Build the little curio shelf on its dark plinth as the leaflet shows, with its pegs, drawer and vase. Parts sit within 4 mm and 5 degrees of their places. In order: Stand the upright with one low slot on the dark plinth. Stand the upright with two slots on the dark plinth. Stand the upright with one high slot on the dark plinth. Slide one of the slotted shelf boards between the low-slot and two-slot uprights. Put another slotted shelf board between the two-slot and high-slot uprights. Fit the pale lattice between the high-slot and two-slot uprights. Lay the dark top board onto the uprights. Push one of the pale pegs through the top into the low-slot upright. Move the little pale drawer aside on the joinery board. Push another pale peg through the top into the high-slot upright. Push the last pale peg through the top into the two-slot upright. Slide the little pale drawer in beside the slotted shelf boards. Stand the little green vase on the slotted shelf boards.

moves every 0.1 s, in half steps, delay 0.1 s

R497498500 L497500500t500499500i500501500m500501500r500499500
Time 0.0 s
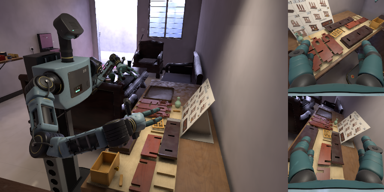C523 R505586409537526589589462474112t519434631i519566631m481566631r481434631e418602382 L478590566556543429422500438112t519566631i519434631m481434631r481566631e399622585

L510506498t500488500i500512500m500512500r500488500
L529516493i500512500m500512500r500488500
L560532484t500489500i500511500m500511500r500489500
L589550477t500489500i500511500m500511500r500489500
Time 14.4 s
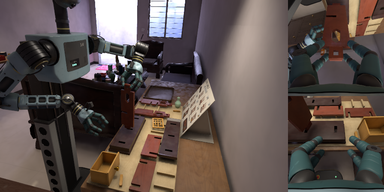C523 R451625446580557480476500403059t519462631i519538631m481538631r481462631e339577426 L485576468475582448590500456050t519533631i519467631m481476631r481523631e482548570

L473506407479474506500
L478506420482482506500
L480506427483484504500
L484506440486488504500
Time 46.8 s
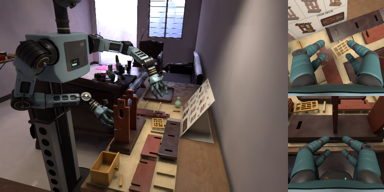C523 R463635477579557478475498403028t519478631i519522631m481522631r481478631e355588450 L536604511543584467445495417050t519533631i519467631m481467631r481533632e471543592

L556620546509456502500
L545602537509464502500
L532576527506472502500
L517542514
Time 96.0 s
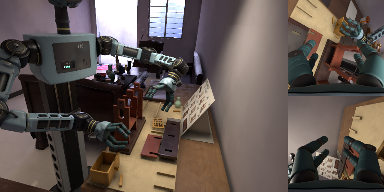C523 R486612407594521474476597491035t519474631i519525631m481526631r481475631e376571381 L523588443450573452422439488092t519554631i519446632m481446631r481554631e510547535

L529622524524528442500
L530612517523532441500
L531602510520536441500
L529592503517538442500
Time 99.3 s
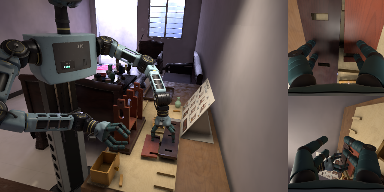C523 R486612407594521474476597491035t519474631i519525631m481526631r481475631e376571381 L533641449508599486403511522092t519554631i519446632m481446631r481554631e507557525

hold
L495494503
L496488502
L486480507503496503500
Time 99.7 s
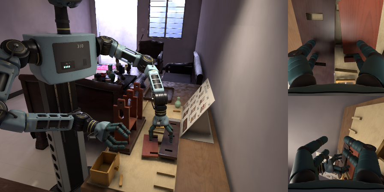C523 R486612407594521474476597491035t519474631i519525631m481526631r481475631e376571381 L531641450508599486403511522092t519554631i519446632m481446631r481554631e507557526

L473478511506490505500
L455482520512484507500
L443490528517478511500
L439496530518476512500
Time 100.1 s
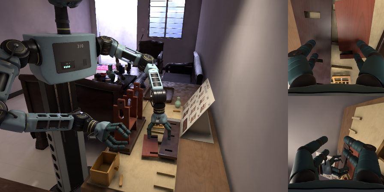C523 R486612407594521474476597491035t519474631i519525631m481526631r481475631e376571381 L527637452506599489402508518092t519554631i519446632m481446631r481554631e507555527

L444498527517478511500
L462498518512486507500
hold
L492498504
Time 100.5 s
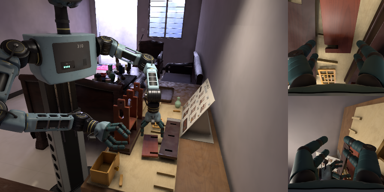C523 R486612407594521474476597491035t519474631i519525631m481526631r481475631e376571381 L518637456501600499400501506092t519554631i519446632m481446631r481554631e507555528

hold
hold
L493510502496502499500
L490520502494504498500
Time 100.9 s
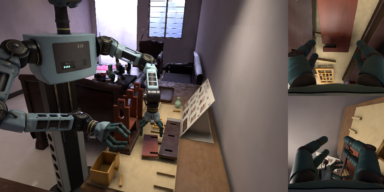C523 R486612407594521474476597491035t519474631i519525631m481526631r481475631e376571381 L517637456500600500400500505092t519554631i519446632m481446631r481554631e507555528

L490530502494504498500
L494532501494502498500
L497530500
L497526500
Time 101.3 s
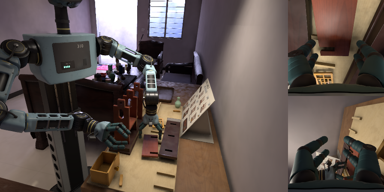C523 R486612407594521474476597491035t519474631i519525631m481526631r481475631e376571381 L516642457501600497400501507092t519554631i519446632m481446631r481554631e507557529

hold
L499506502498500499500
hold
L499500502
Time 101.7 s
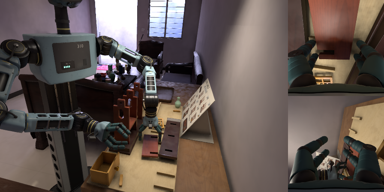C523 R486612407594521474476597491035t519474631i519525631m481526631r481475631e376571381 L516645456501600496400502507092t519554631i519446632m481446631r481554631e506558528

hold
hold
Lt500489500i500510499m500511500r500489500
hold
Lt500499500i500501500m500502500r500499500
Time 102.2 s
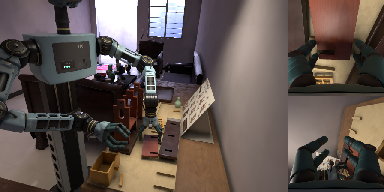C523 R486612407594521474476597491035t519474631i519525631m481526631r481475631e376571381 L516645456502600495400502507083t519549631i519450631m481450631r481550631e506558528

Lt500494500i500512501m500513500r500487500
Lt500482499i500528498m500529497r500471497
Lt500470496i500546491m500545490r500455490
Lt500471496i500546490m500547489r500454489
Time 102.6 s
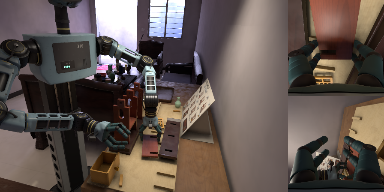C523 R486612407594521474476597491035t519474631i519525631m481526631r481475631e376571381 L516645456502600495400502507074t519544631i519454631m481455631r481545631e506558529

Lt500476497i500540493m500540492r500461492
Lt500481498i500533495m500534495r500467495
Lt500484499i500528497m500529497r500472497
Lt500487500i500525498m500525498r500476498
Lt500488500i500522499m500523499r500478499
Lt500489500i500521499m500522499r500479499
Lt500488500i500522499m500523499r500478499
L499498502t500486499i500525498m500526497r500475498
L499490502t500485499m500527497r500474497
L497480500i500526498
L497464495499502502500i500525498
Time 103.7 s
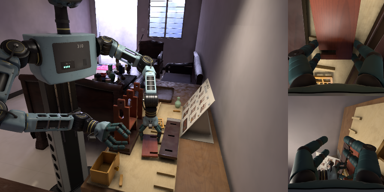C523 R486612407594521474476597491035t519474631i519525631m481526631r481475631e376571381 L516644457502600496400502507074t519544631i519454632m481455631r481545631e506558529

L494450485497502503500t500486500m500525498r500475498
L489438457496506507500i500524498r500476498
L483432426494512513500
L479430397490516518500
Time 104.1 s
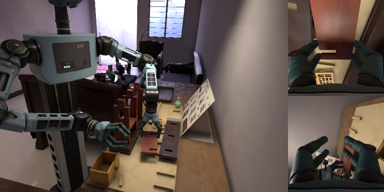C523 R486612407594521474476597491035t519474631i519525631m481526631r481475631e376571381 L515636452499600494400499509074t519545631i519454632m481455631r481545631e507556528

L476430382489518522500
L475428373487518523500i500525498m500526497r500474498
L472430376488518521500
L476440397489516517500
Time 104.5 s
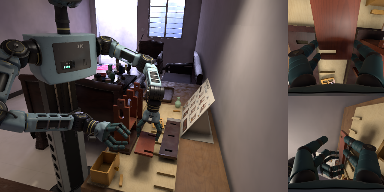C523 R486612406594521474476597491035t519474631i519525631m481526631r481475631e376571381 L511624432485598489403488520074t519545631i519454632m481455631r481545631e506554514

R502500501 L480456424491512514500
R511502499 L487472456
R527504496
R543508492
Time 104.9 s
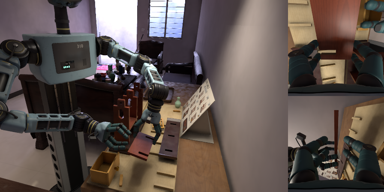C523 R487613406594521474476597491035t519474631i519525631m481526631r481475631e376571381 L508617419477596487405481527074t519545631i519454632m481455631r481545631e502552500

R554510488
R555510486
R550510487
R539508491
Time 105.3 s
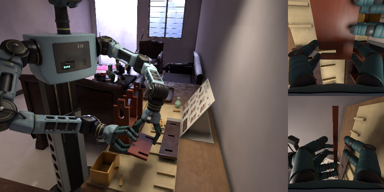C523 R496615404594521474476597491035t519474631i519525631m481526631r481475631e382573383 L508617419477596486405481527074t519545631i519454632m481455631r481545631e502552500

R529504493
hold
hold
R500500500 L499498502
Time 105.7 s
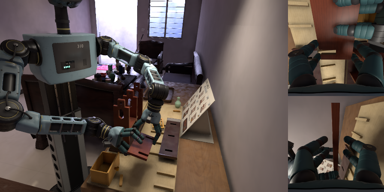C523 R501616402594521474476597491035t519474631i519525631m481526631r481475631e387573384 L508617419477596486405481527074t519545631i519454632m481455631r481545631e502552500

hold
hold
R499498502
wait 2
L500498503
hold
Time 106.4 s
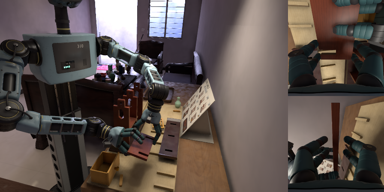C523 R501616402594521474476597491035t519474631i519525631m481526631r481475631e387573385 L508617419477596486405481527074t519545631i519454632m481455631r481545631e502552500

hold
hold
Rt500505500i500495500m500495500r500506500
hold
Rt500506500i500495500m500494500r500506500
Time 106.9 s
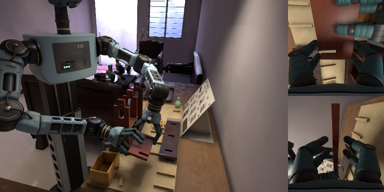C523 R501616402594521474476597491030t519477631i519523631m481524631r481477631e387573385 L509617419477596486405481527074t519545631i519454632m481455631r481545631e502552500

Rt500506500i500495500m500494500r500506500
Rt500506500i500495500m500495500r500506500
Rt500506500i500495500m500494500r500506500
Rt500506500i500495500m500494500r500506500
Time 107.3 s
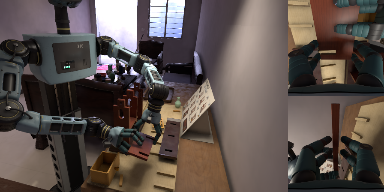C523 R501616402594521474476597491017t519484631i519518631m481517631r481484631e387573385 L509617419477596486405481527074t519545631i519454632m481455631r481545631e502552500

Rt500506500i500495500m500494500r500506500
Rt500506500i500495500m500494500r500506500
Rt500506500i500495500m500494500r500501500
R499498502t500506497i500492497m500492496r500509496 Lt500485499i500526498m500527497r500473497
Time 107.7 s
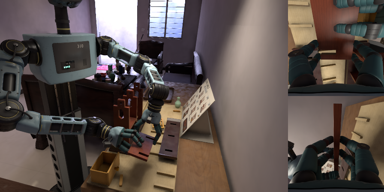C523 R501616402594521474476597491007t519490632i519513631m481512632r481489632e387573385 L509617419477596487405481527074t519545631i519454632m481455631r481545631e502552500

Rt500516491i500476487m500475486r500525486
Rt500525483i500463474m500463473r500538473
Rt500528481i500460469m500460468r500541468
Rt500527482i500461470m500461469r500540469
R497498503
hold
Li500525498m500526497r500474498
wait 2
Lt500492500i500513500m500513500r500487500
Lt500499500i500499500m500499500r500499500
Lt500502500i500498500m500498500r500502500
Lt500504500i500496500m500496500r500504500
Lt500511500i500490500m500490500r500510500
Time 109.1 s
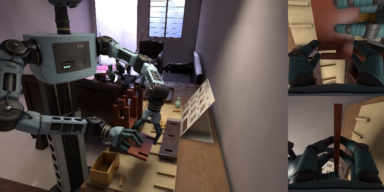C523 R501616402594521474476597491003t519492630i519511631m481510631r481491631e387573385 L509617419477596486405481527078t518546631i519452632m481453631r481547631e502552500

Lt500511500r500510500
Lt500507500i500494500r500507500
Lt500501500r500502500
Lm500499500
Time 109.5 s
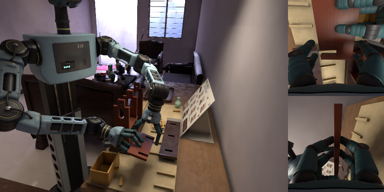C523 R501616403594521474476597491003t519492630i519511631m481510631r481491631e387573385 L509617419477596486405481527098t518557631i519444632m481444631r481557631e502552500

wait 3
Rt500526484 L501488506t500510500i500490500m500491500r500510500
L504476508
L516462518500492500500i500493499
R495498503 L530456530503482500500
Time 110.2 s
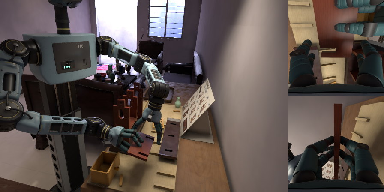C523 R501616402594521474476597491003t519492630i519511631m481510631r481491631e387573385 L509615419477596486405481527112t518565631i519435632m481436631r481565632e502551501

R478496508500500497500 L549462553506464499500m500499500
R455494514 L564474571510450500500
R418490524501500496500 L573484584511440499500
R388488532502500494500e423492480 L574490589511436499500
